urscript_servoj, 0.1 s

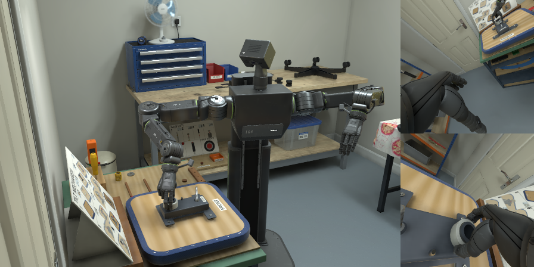R joints 71 91 -84 113 56 -52 51, 466 -448 125, 0 -2 -100, 97 -26 0, 49, tips 13 9 105, 20 70 105, 5 71 105, -9 35 47, -18 35 42. L joints 125 79 -108 123 105 -64 0, 430 251 292, 0 0 -100, -71 70 0, 81, tips 13 10 103, 18 -89 104, 3 -90 105, -11 -90 102, -24 -88 86. Torso joints 689. Base. Camera 1708 -471 890, -93 10 -36, 12 99 -1
servoj([1.2415, 1.5801, -1.4621, 1.9791, 0.9715, -0.9090, 0.8907]) # right
rq_move(100) # right
set_thumb([0.013, 0.009, 0.105]) # right
set_index([0.020, 0.070, 0.105]) # right
set_middle([0.005, 0.071, 0.105]) # right
set_ring([-0.009, 0.035, 0.047]) # right
set_little([-0.018, 0.035, 0.042]) # right
servoj([2.1803, 1.3815, -1.8814, 2.1480, 1.8271, -1.1089, -0.0066]) # left
rq_move(0) # left
set_thumb([0.013, 0.010, 0.103]) # left
set_index([0.018, -0.089, 0.104]) # left
set_middle([0.003, -0.090, 0.105]) # left
set_ring([-0.011, -0.090, 0.102]) # left
set_little([-0.024, -0.088, 0.086]) # left
set_torso([0.689])
set_base([0.000, 0.000, 0.0000])

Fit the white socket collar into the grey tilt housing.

servoj([1.2355, 1.5798, -1.4664, 1.9758, 0.9646, -0.8985, 0.8950]) # right
rq_move(147) # right
set_thumb([0.014, 0.024, 0.103]) # right
set_index([0.019, 0.063, 0.105]) # right
set_middle([0.005, 0.062, 0.104]) # right
set_base([0.000, 0.000, 0.0004])
